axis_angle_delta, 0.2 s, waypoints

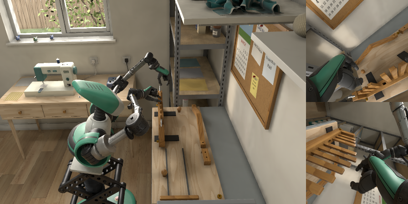R 432 237 289, 90 2 -43, -2 100 0, 23, tips 15 20 124, 15 73 126, 6 44 71, -10 40 62, -21 39 56. L 472 411 308, -1 -1 -100, -100 1 1, 16, tips 15 -25 125, 16 -69 125, 6 -43 74, -10 -40 66, -21 -39 60. Base. Camera 421 -1266 1185, -2 85 -52, 100 0 -3

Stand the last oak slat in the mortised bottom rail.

right position: 1.7 -5.3 0.8; rotation: -0.03 0.99 -0.13 3.7; gripper: 2.3; thumb: 0.0 -0.1 0.0; middle: 0.0 -0.1 0.3; ring: 0.0 0.0 0.2; little: 0.0 0.0 0.1
left position: 0.0 0.0 0.0; rotation: 0.95 -0.31 0.02 0.1; gripper: 1.6; thumb: 0.0 0.1 0.0; index: 0.0 0.0 0.0; middle: -0.1 0.0 0.0; ring: 0.0 0.0 0.0; little: 0.0 -0.1 -0.1
base: 0.0 0.0 0.0
